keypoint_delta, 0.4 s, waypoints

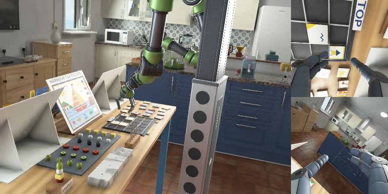R 42 157 1877, 1 13 99, 75 -66 8, 54, tips 0 -36 145, 12 35 147, -12 35 147. L -86 533 1658, -7 99 12, -95 -10 29, 53, tips 0 36 145, 12 -35 147, -12 -34 146. Base. Camera 588, 2 26 97, 100 -9 0

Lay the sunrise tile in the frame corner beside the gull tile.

R518556531511643377486654464t500501500i500500500m500500500 L447424408472468557482491578t500500500i500499499m500500500 B500500500
